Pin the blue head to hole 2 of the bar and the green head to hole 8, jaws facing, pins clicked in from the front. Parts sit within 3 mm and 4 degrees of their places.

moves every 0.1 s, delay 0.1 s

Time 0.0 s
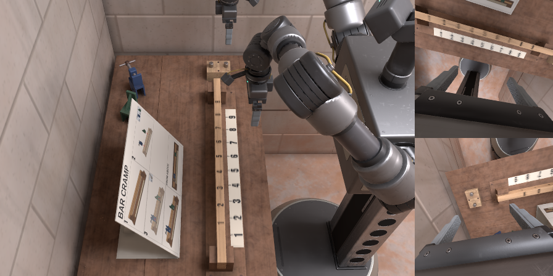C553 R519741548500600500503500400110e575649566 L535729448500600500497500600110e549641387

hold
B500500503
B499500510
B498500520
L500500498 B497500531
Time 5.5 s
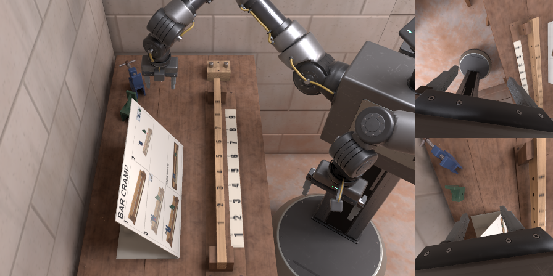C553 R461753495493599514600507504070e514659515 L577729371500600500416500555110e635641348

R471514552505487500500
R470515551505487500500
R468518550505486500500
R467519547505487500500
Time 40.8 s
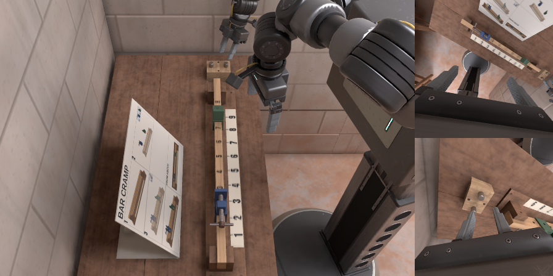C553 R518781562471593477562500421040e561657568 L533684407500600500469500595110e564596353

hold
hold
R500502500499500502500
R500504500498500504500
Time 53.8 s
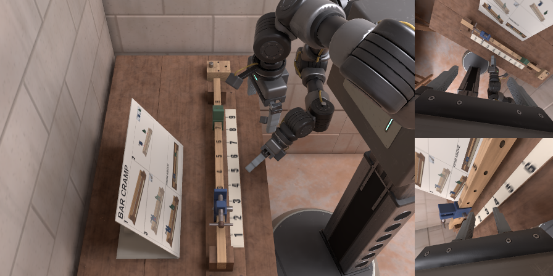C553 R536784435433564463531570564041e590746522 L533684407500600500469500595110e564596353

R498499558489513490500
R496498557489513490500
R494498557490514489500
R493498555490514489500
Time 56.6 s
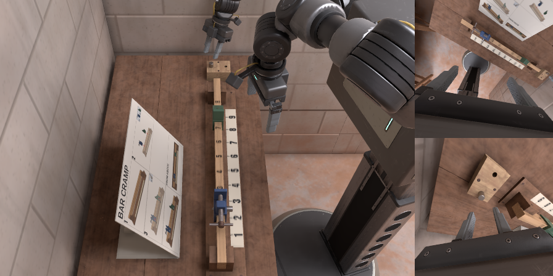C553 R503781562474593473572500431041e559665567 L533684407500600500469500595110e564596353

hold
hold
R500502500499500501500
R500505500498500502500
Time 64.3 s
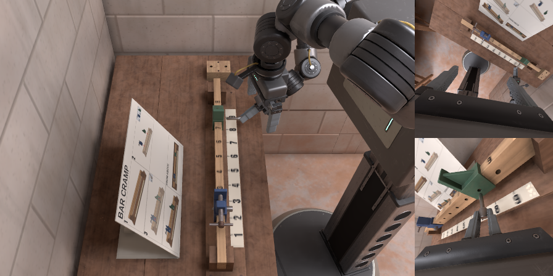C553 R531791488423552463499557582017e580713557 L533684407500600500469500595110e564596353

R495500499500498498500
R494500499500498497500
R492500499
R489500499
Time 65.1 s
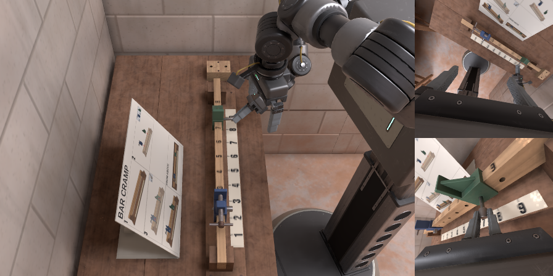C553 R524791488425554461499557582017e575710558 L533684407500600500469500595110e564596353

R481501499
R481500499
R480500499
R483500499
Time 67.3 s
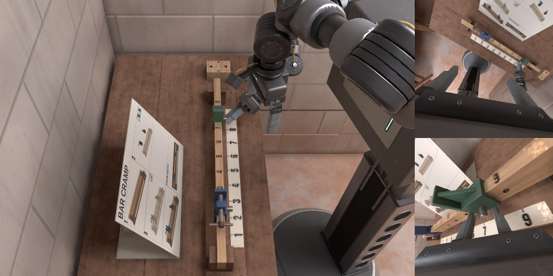C553 R518791487426555461499557582040e572710558 L533684407500600500469500595110e564596353

hold
R500500499
hold
hold
R505496503
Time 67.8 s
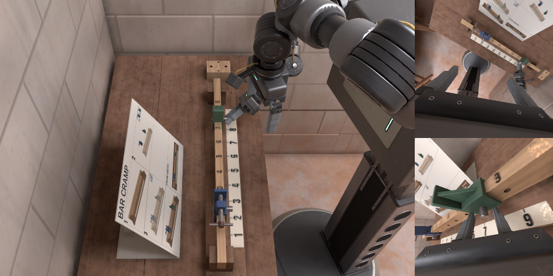C553 R518791487426555461499557582040e572710558 L533684407500600500469500595110e564596353

R512491506
R523484510
R532478513500500500540e507482511
R539474513500501500540e509481512
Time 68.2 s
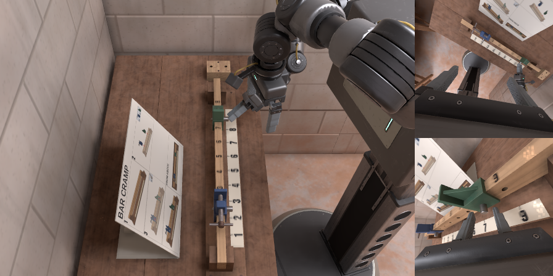C553 R523788489426555461499556583040e574707560 L533684407500600500469500595110e564596353

R541473511500501500540
R537477508500501500540
R530483506500501500540
R521489504
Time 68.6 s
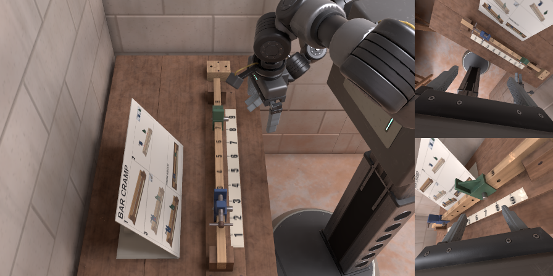C553 R538778494426556462500556583085e578700564 L533684407500600500469500595110e564596353

R514494503500501500500
hold
R503500500
hold
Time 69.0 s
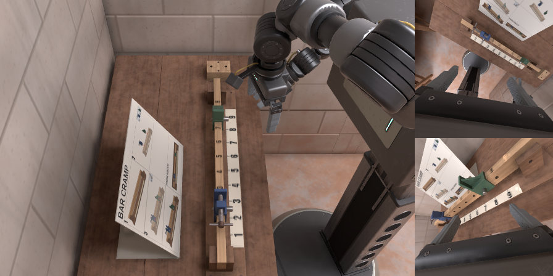C553 R545775495426556463501556583110e581698565 L533684407500600500469500595110e564596353

R500500500
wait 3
R500500501
hold
hold
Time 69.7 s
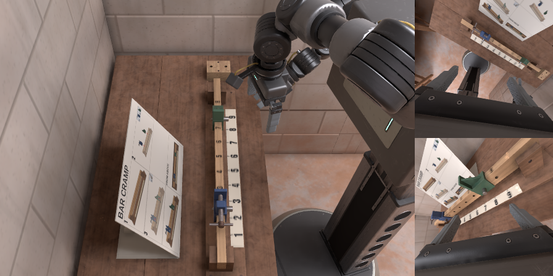C553 R545775496426556463501556583110e581699565 L533684407500600500469500595110e564596353

hold
hold
hold
hold
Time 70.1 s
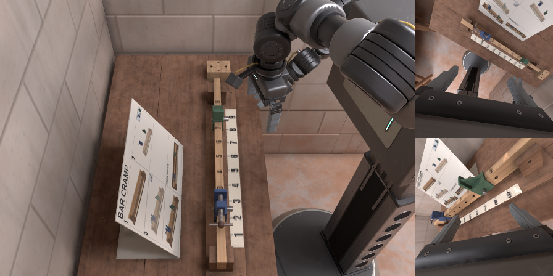C553 R545775496426556463501556583110e581698565 L533684407500600500469500595110e564596353

hold
hold
hold
hold
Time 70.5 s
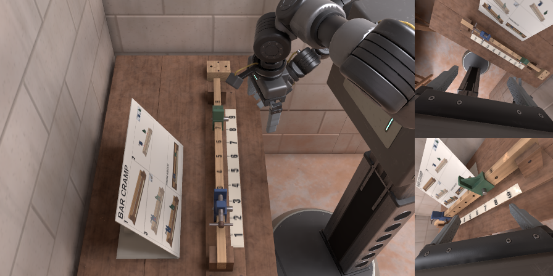C553 R545775496426556463501556583110e581698565 L533684407500600500469500595110e564596353

done
